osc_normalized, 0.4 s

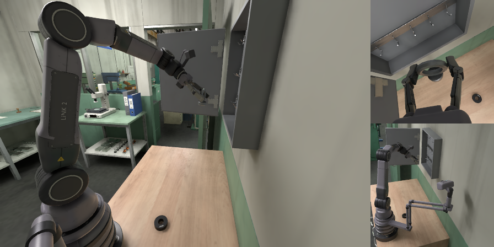R 429 -98 520, 31 -72 -62, -92 -38 -3, 49. Camera 42 -431 607, 63 69 -35, 74 -67 0

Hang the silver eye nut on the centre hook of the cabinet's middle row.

[0.232, -0.230, 0.337, -0.064, -0.007, 0.347, 0.13]
